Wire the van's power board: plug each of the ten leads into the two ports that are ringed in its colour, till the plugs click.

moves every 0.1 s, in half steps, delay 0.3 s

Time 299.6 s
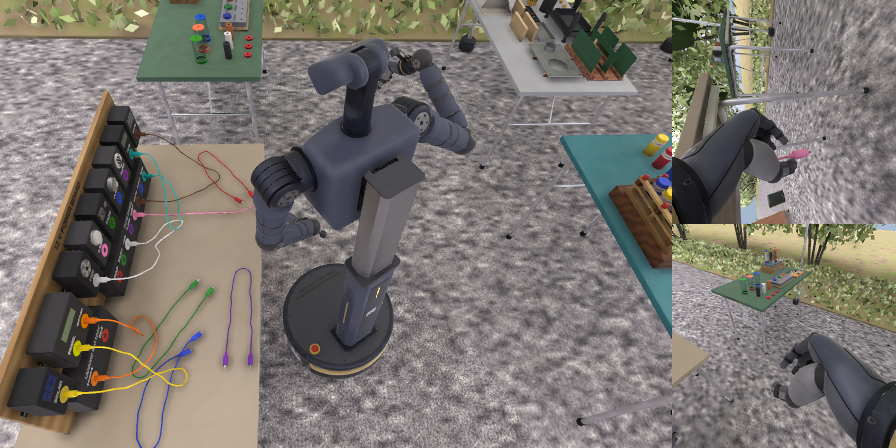C555 R546733575449585485471500596013t515527624i516567626m506543574r490540566l478539560e623739511 L456864492430571488516499401014t515474625i515432626m506457574r490460566l479461560e461773425

L492510498
hold
hold
Lt500495500i500505500
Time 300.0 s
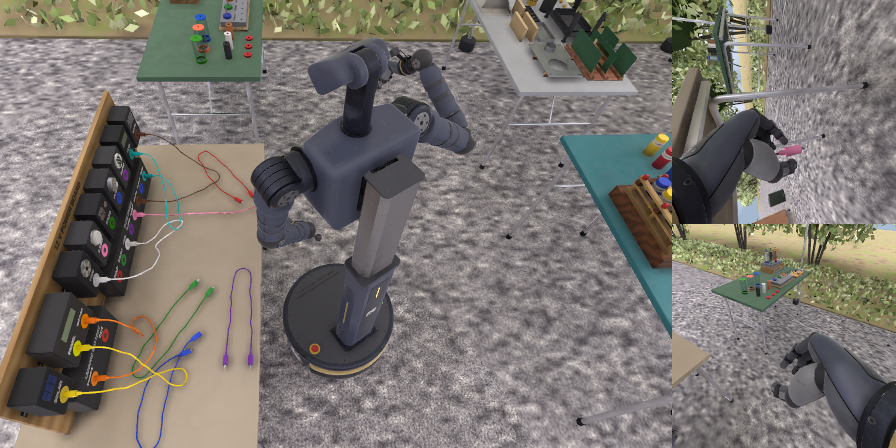C555 R546733575449585485471500596013t515527624i516567626m506543574r490540566l478539560e623739511 L452869491430570487516498401014t515474625i515432626m506457574r490460566l479461560e462773427

Lt500494500i500506500
Lt500494500i500506500
Lt500495500i501506500
Lt500495500i501506500
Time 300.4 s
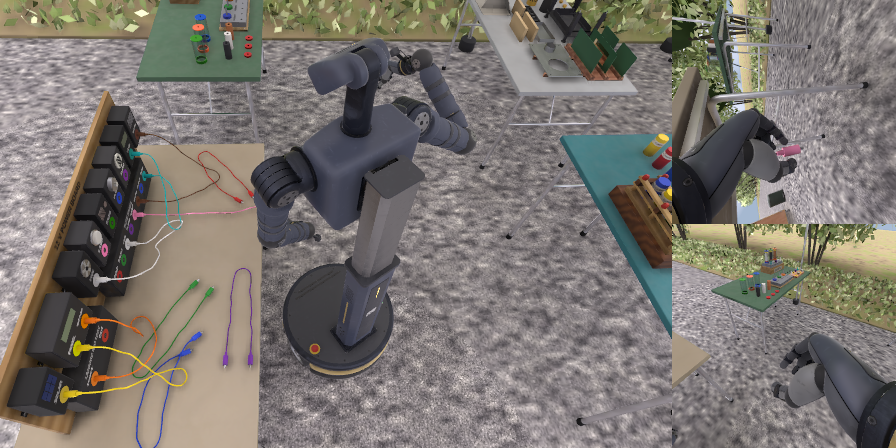C555 R546733575449585485471500596013t515527624i516567626m506543574r490540566l478539560e623739511 L452869491430570487516498401013t515473625i515433626m506457574r490460566l479461560e462772428

Lt500499500i500503500
Lt501493498i501507498m500500499r500500499l500500499
Lt501487495i502512495m500500497r500500497l501500497
Lt502483494i503516494
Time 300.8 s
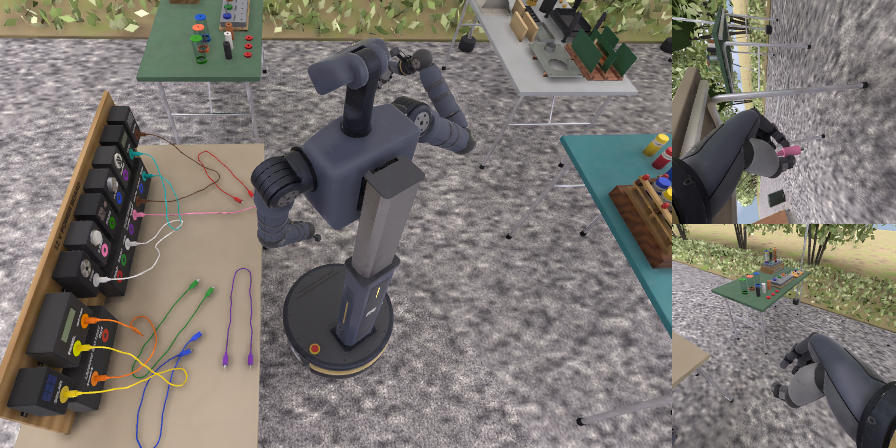C555 R546733575449585485471500596013t515527624i516567626m506543574r490540566l478539560e623739511 L452869491430570487516498401004t515467625i516440626m506457574r490460566l479461560e462772428

Lm500500497r500500497
Lt502483494i503516494m500500497r500500497l501499497
Lm500500497
Lt501484495m500500497r500500497
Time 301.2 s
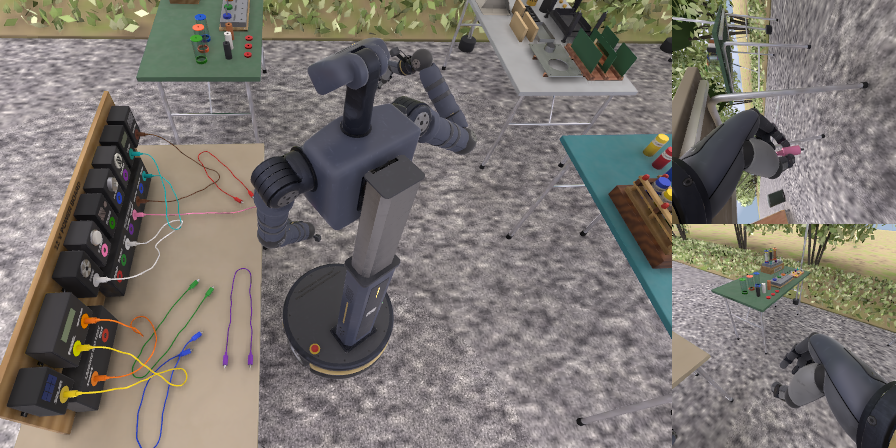C555 R546733575449585485471500596013t515527624i516567626m506543574r490540566l478539560e623739511 L452869491430570487516498401002t515466624i516441626m507456571r490460563l479461557e462772428

Li502517494m500500497r500499497l500500498
L504492501
L510480500t502484495m500500497r500499497l500500498
L521454497500496498500
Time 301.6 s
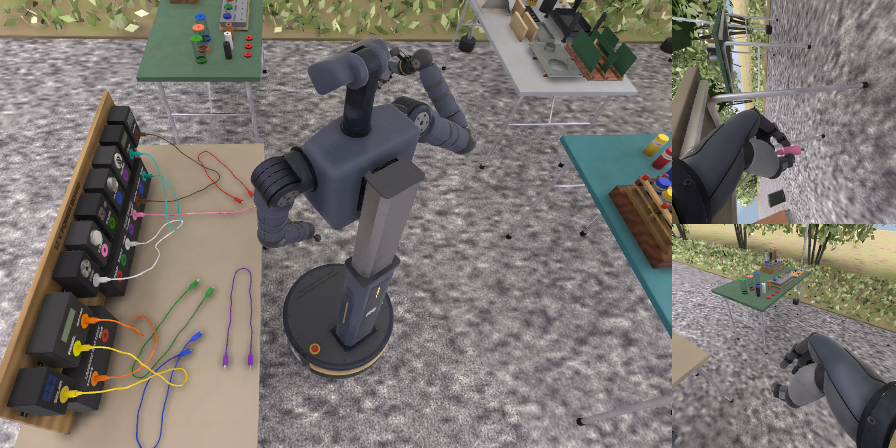C555 R546733575449585485471500596013t515527624i516567626m506543574r490540566l478539560e623739511 L452869491430570487516498401002t515465624i517441626m507456568r490460560l479460554e462772428

L528428494501492496500e468500464
L529408492502482492500m500499498r500499499l500499499
L523396489503474488500
L514392485503468486500
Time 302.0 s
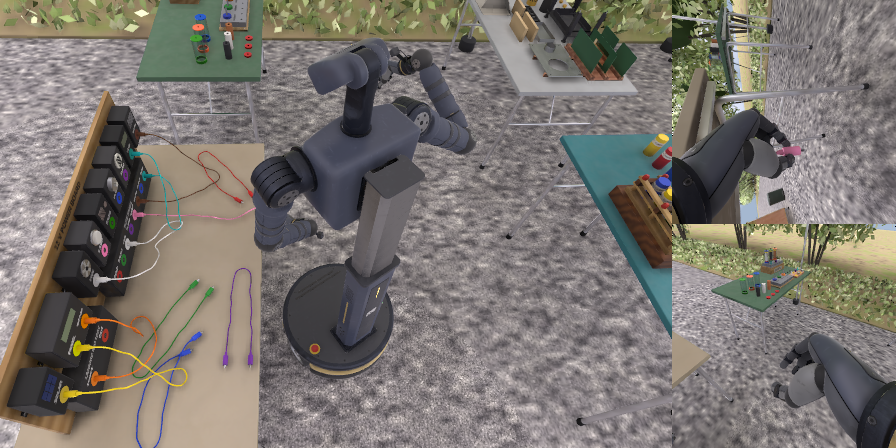C555 R546733575449585485471500596013t515527624i516567626m506543574r490540566l478539560e623739511 L454864491430570486517498401002t515465624i517441626m507456565r490459557l479460552e460773424

L506392483506466485500t502483494r499499499l500499499e485496468
L497396479506464485500e487496470
L490398475508464485500e490498471
L482402471510462484500e493498470
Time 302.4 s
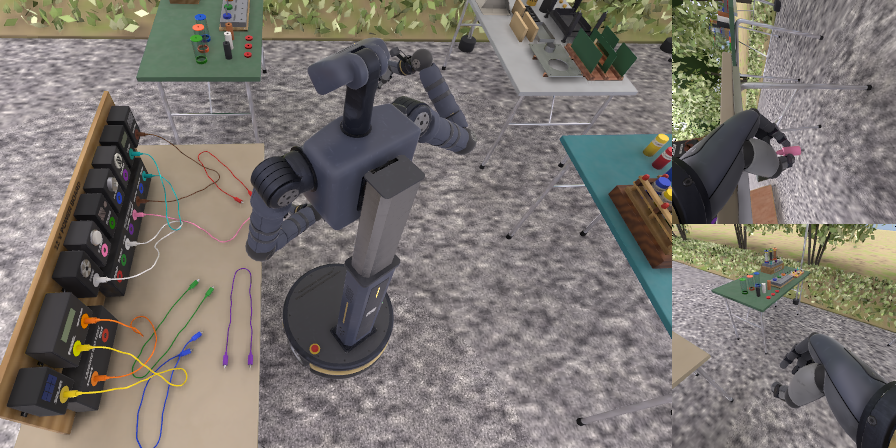C555 R546733575449585485471500596013t515527624i516567626m506543574r490540566l478539560e623739511 L459841488441577476536498407002t515465624i517441626m507455563r490458557l478459551e454772415

L477404468512460484500e495496470
L471410466514458485500e508498465
L465416465516458485500e536502453
L460422462517456488500e562504447
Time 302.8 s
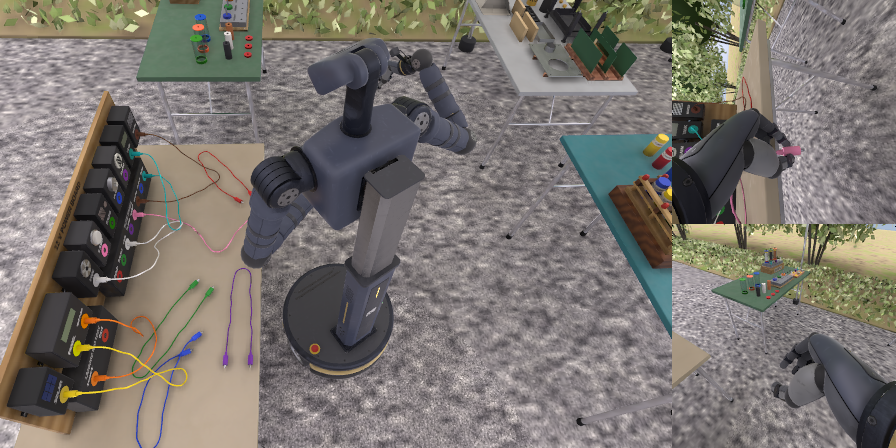C555 R546733575449585485471500596013t515527624i516567626m506543574r490540566l478539560e623739511 L458820482459586468559499419002t515465624i517441626m507455563r490457556l478458551e452772408

L454428460519456488500e577504453
L445442464521456491500e568502463
L439454469523454491500e542498477
L432468474524454493500
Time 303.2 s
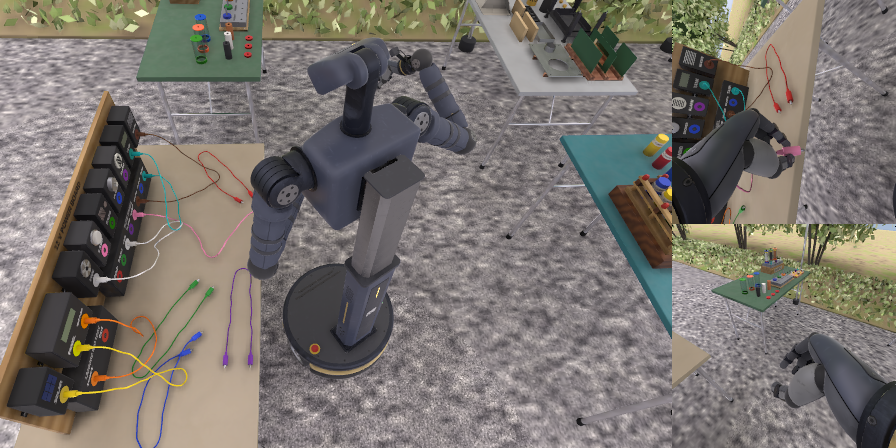C555 R546733575449585485471500596013t515527624i516567626m506543574r490540566l478539560e623739511 L451802474479593470581500441002t515465624i517441626m507455563r490457556l478458551e458771399

L425480476524454495500
L422486475523454497500
L420488475525456500500
L417490470524458502500e498498489
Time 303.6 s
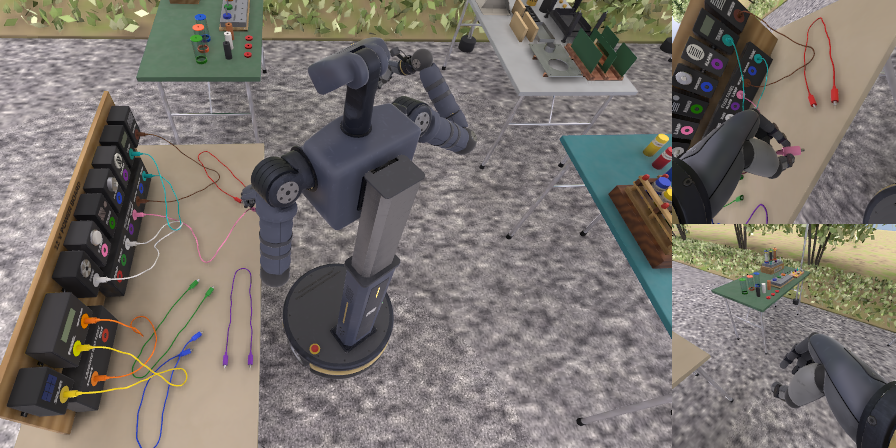C555 R546733575449585485471500596013t515527624i516567626m506543574r490540566l478539560e623739511 L438794468493598482596501471002t515465624i517441626m507455563r490457556l478458551e468771393

L414490463522458503500e496498489
L416488457522458503500e498498489
L418486454521458505500e502496492
L422482449521458507500e501498494
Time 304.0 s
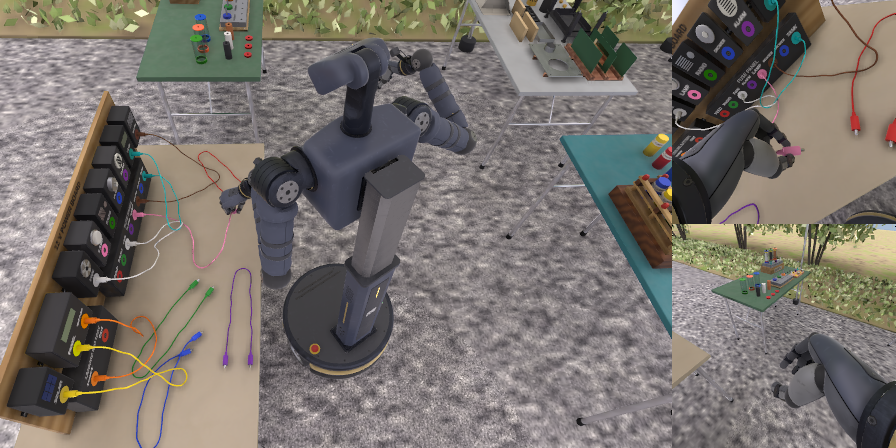C555 R547733575449585485471500596013t515527624i516567626m506543574r490540566l478539560e623739511 L421791463497600499600503503002t515465624i517441626m507455563r490457556l478458551e469771391

L425480443519458507500e499498496
L430478440519458509500e490496491
L434476439518458510500e491498494
L439474438516456510500e497502503
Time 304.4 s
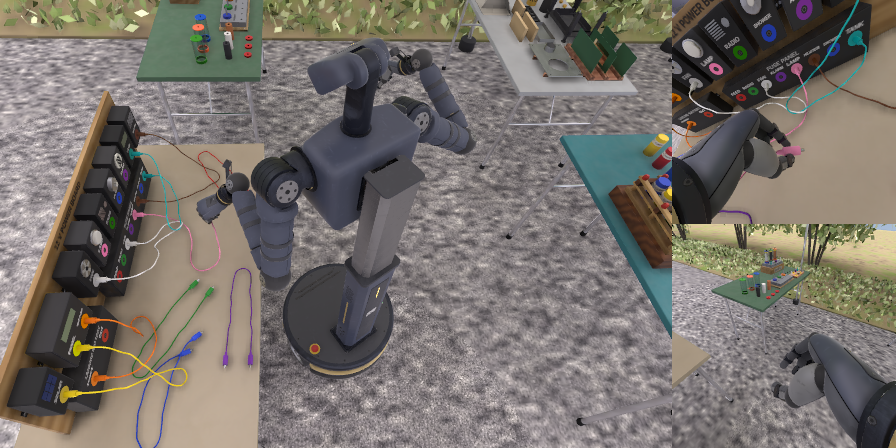C555 R546733575449585485471500596013t515527624i516567626m506543574r490540566l478539560e623739511 L404788453492599513594503534002t515465624i517441626m507455563r490457556l478458551e469770389

L443470437516456510500e501504513
L449468437515454514500e503504515
L456468436515454516500e510510529
L461468437513454515500
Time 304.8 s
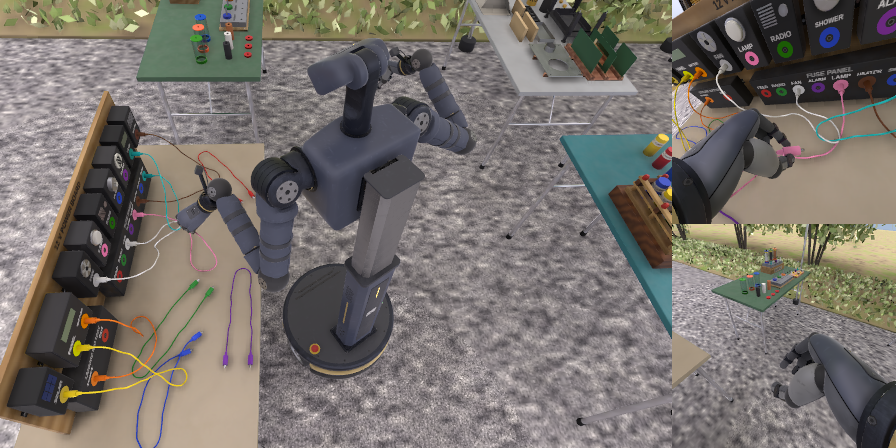C555 R546733575449585485471500596013t515527624i516567626m506543574r490540566l478539560e623739511 L389782440480596522578502562002t515465624i517441626m507455563r490457556l478458551e467770388

L467468439513452515500
L469468441512452519500
L470468444509452521500
L465472449508452520500
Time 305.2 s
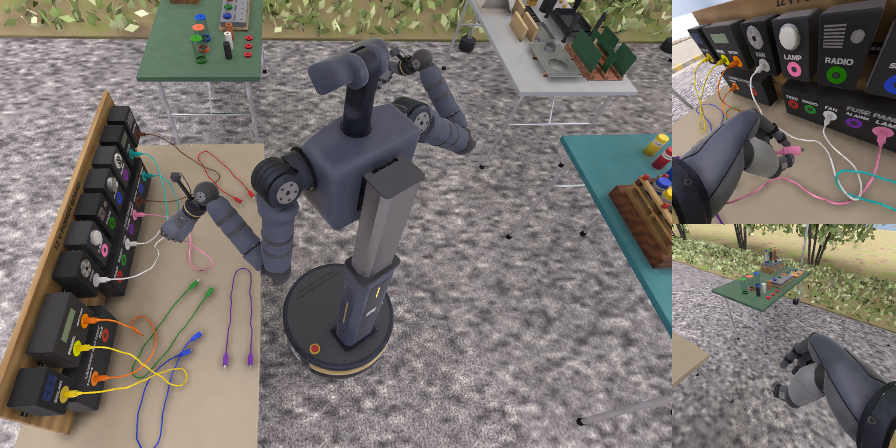C555 R546733575449585485471500596013t515527624i516567626m506543574r490540566l478539560e623739511 L380775426462590522553501585002t515465624i517441626m507455563r490457556l478458551e468772394

L457480455505452522500e467502535
L447488463503452521500e457500535
L438492469501454523500e448496537
L434494476499462520500e444492536
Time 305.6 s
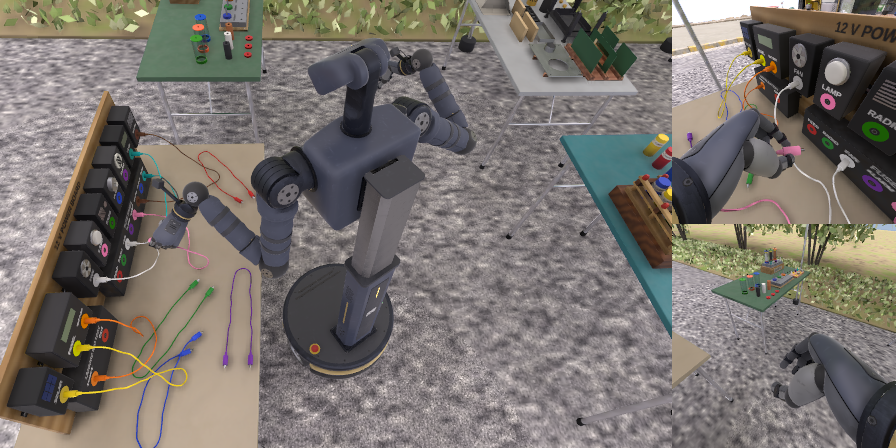C555 R547733575449585485471500596013t515527624i516567626m506543574r490540566l478539560e623739511 L373769415445583514524500597002t515465624i517441626m507455563r490457556l478458551e466773401

L436496483499470514500e443490532
L446498487498482508500
L457498492
L472498495
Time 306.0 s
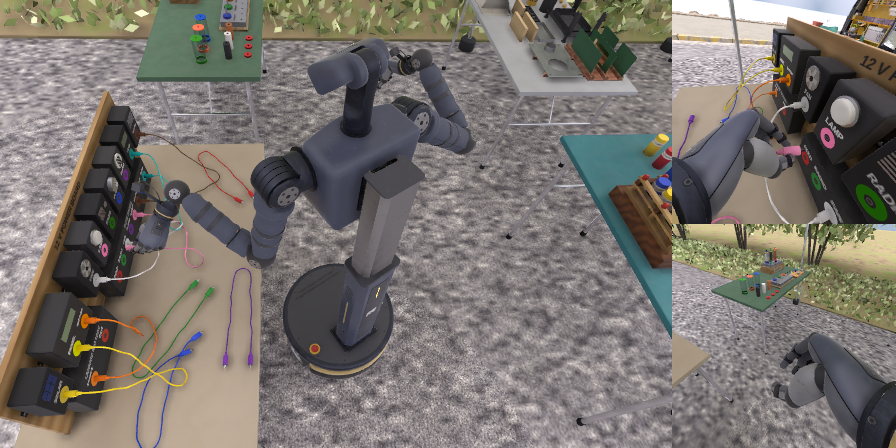C555 R546733575449585485471500596013t515527624i516567626m506543574r490540566l478539560e623739511 L358767407431572493489500599002t515465624i517441626m507455563r490457556l478458551e456772408

L488498497
L496500499
hold
hold
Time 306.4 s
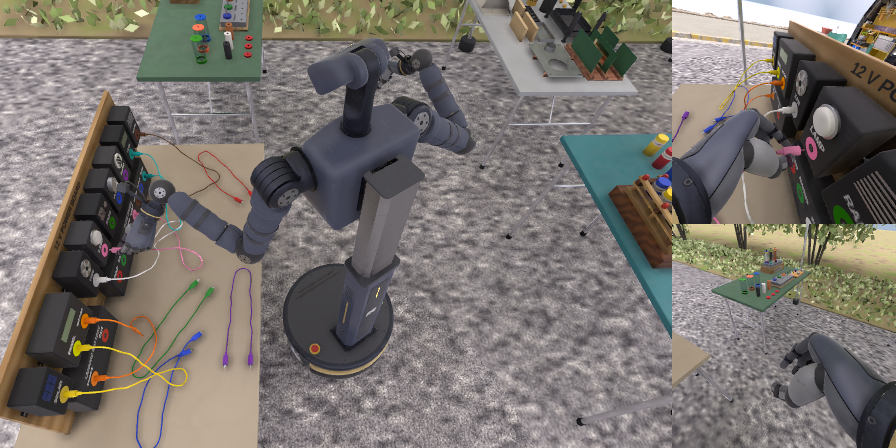C555 R546733575449585485471500596013t515527624i516567626m506543574r490540566l478539560e623739511 L350766405430570488484500599002t515465624i517441626m507455563r490457556l478458551e447770412

hold
L496498501500494500500
L491496504500488498500
R500500500 L489496504500490498500
L487498501
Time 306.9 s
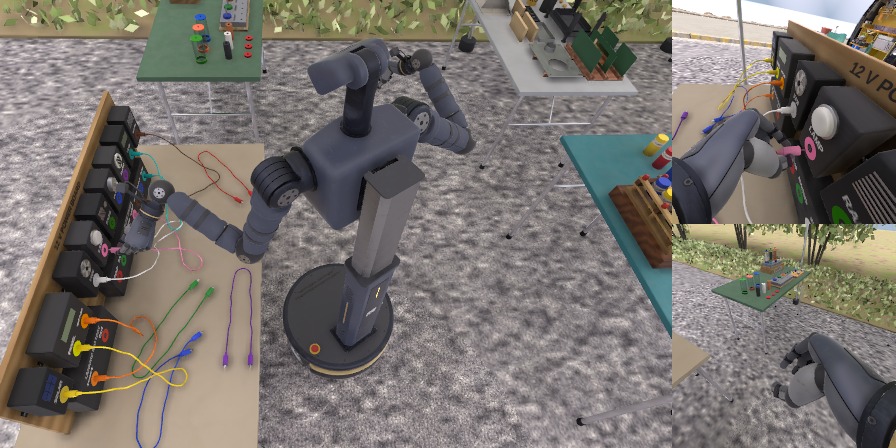C555 R546733575449585485471500596013t515527624i516567626m506543574r490540566l478539560e623739511 L350766405430570488484500599002t515465624i517441626m507455563r490457556l478458551e447770412

L488500499500496500500
L488500499500496500500
hold
hold
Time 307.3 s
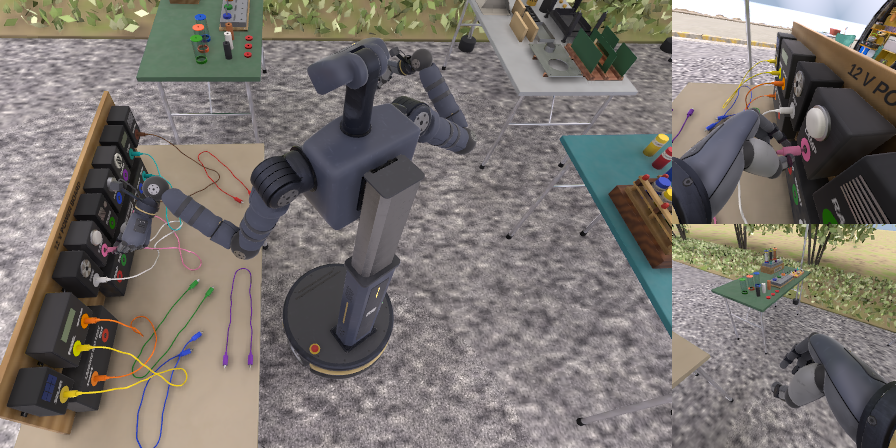C555 R546733575449585485471500596013t515527624i516567626m506543574r490540566l478539560e623739511 L347766405431571484478500598002t515465624i517441626m507455563r490457556l478458551e443769415

L496502499500500500500
hold
Lt505482494i502521492
L496502499500500500500t505477491i503525489
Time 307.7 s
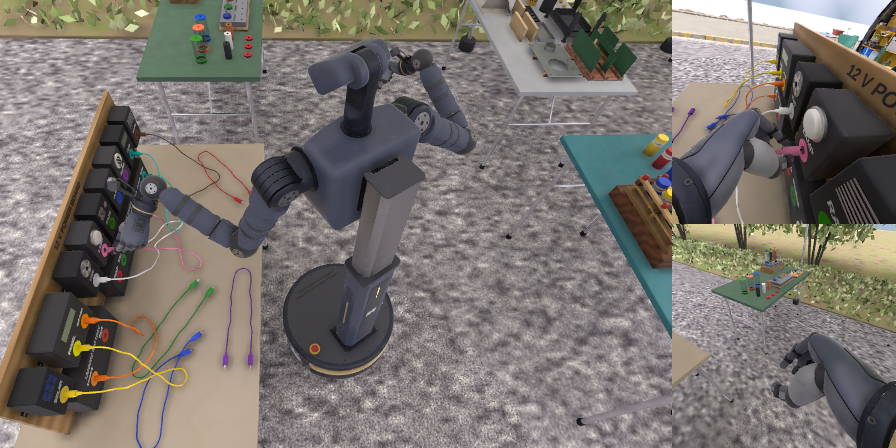C555 R547733575449585485471500596013t515527624i516567626m506543574r490540566l478539560e623739511 L347766405432571483476500597002t513465624i517441626m507455563r490457556l478458551e442768416

L494504501500498500500
L492502500500496500500t506476491i505525489
L487502501
L483502502
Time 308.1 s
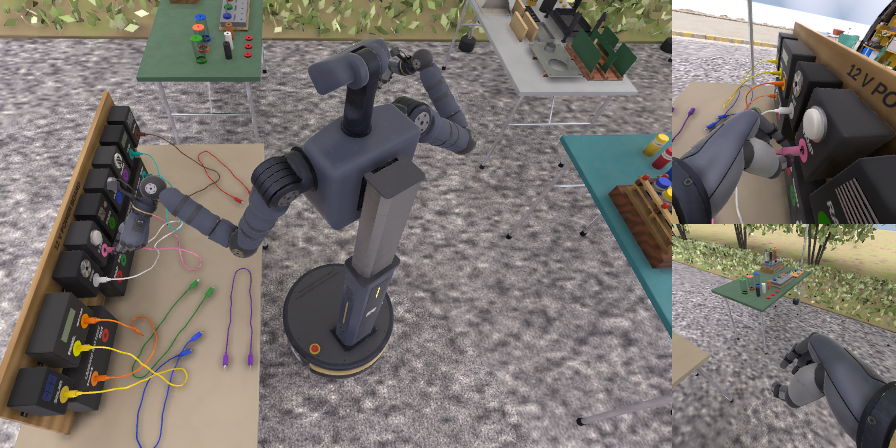C555 R547733575449585485471500596013t515527624i516567626m506543574r490540566l478539560e623739511 L347766405432571483476500597002t513465624i516441626m507455563r490457556l478458551e441768416

L481502504
L479502503
L476502505
L472502504
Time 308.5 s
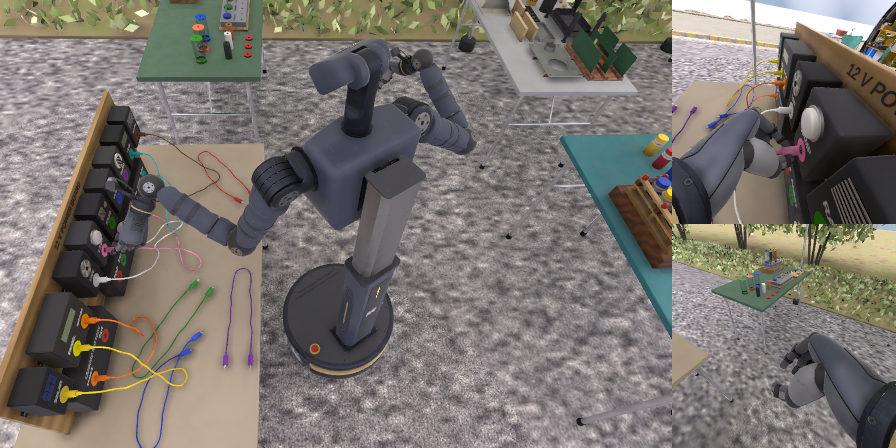C555 R547733575449585485471500596013t515527624i516567626m506543574r490540566l478539560e623739511 L346766405432571481474500596001t513464624i516441626m507455563r490457556l478458551e440768417

L470504505t505477491
hold
hold
hold
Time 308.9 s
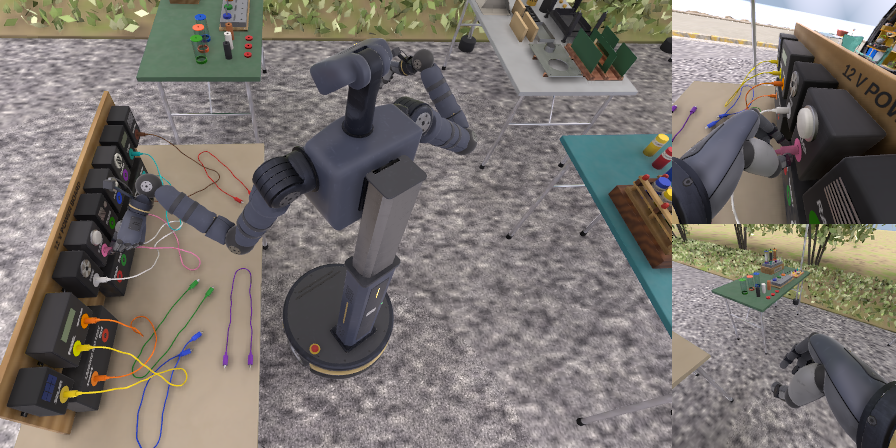C555 R547733575449585485471500596013t515527624i516567626m506543574r490540566l478539560e623739511 L344766406433571481473500596000t512462624i515439626m507455563r490457556l478458551e438767418

L485504501
L493502496500500500500t505485494i504522492
L497502495t501495498i501508498
L499500494t499500500i500499500
Lt500501500i500497500
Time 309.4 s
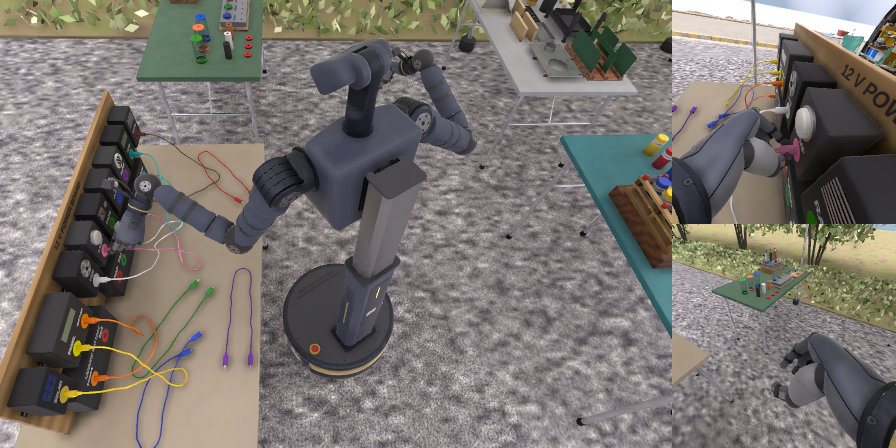C555 R547733575449585485471500596013t515527624i516567626m506543574r490540566l478539560e623739511 L344766406433571481473500596000t511461623i515438626m507455563r490457556l478458551e438767418

L501500496t500502500i499496500e498500491
L501500494t500503500i499495500
R498498500 Lt503508500i500495499m500501505r500500503l500502504
Lt504509500i500498499m500501504r500501504l500501503
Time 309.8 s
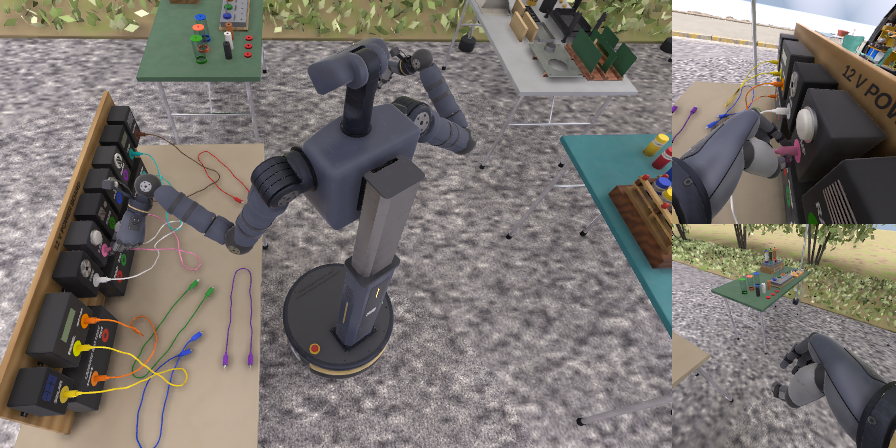C555 R547733575449585485471500596013t515527624i516567626m506543574r490540566l478539560e623739511 L344765405433571481473500596003t510464624i515437626m507455563r490457556l478458551e438767418

L500500500t505508500i500500499m500501508r500502507l501502506
L505494503t502503501i500501500r500501504l501500503
R502500499 L518486504500502500500t501500501i500501500m500499504r500499504l500500503e513504513
L540472503500512500500t500498500i500501500m500500502r500500502l500500502
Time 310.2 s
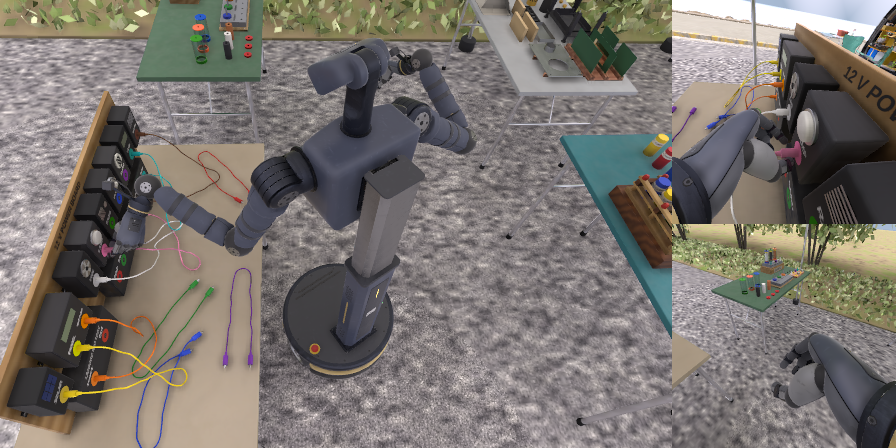C555 R546733575449585485471500596013t515527624i516567626m506543574r490540566l478539560e623739511 L344765404433571481473500596012t513471624i515432626m507456566r490458558l478460553e438767416

L562462500500526500500m499500502r500500502
L572462490502540499500t500499500i500501500
L570470482503548497500m500500502r500500501l501500501e574518431
L555486476503552495500r500501501e572510421
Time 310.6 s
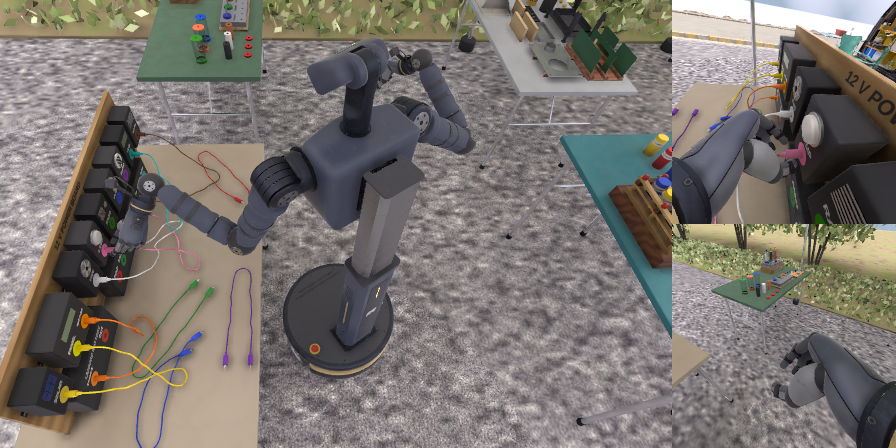C555 R546733575449585485471500596013t515527624i516567626m506543574r490540566l478539560e623739511 L348762405432571483476500597015t515474625i515432626m507456572r490458563l478460557e442768417

R498500500 L539502474504554493500l501500501e563502416
L523514471503554486500r500501501e551490405
L514522466502554482500e541480407
L519526463503552480500e541476413
